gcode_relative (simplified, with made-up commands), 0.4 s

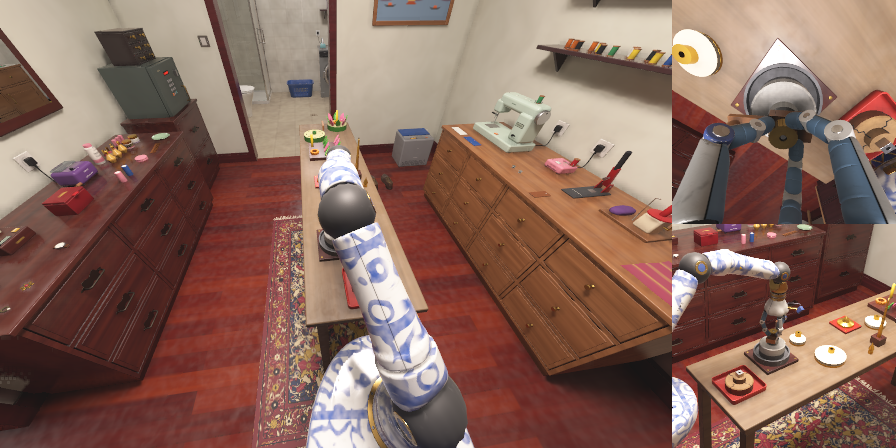R 586 130 932, -1 0 -100, -96 -29 1, 26, tips 0 -21 145, 18 0 144, -8 23 145. Base. Head -1 46. Camera -10 149 1508, 71 -1 -70, -2 -100 0

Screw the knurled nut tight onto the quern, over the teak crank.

G91 G1 X-0.4 Y-2.7 Z26.6 A0.1 B0.0 C0.9 S38.4
M100 (thumb) 0.0 -11.0 1.1
M100 (index) 10.4 9.0 1.9
M100 (middle) -12.3 1.1 1.6
M100 (base) -0.1 0.1 0.0
